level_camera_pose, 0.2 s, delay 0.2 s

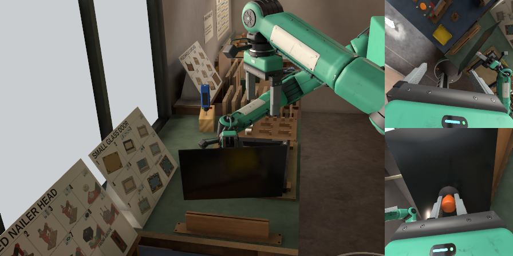R 85 632 1101, -3 21 -98, 0 98 21, 28. L 152 355 933, 1 100 0, -33 0 94, 110. Base. Camera 821, -2 41 91, 100 6 0
R521658525497521402500598521028 L538589483501600500467500594110 B500500500

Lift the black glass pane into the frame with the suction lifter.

R527661540517542411492591541000
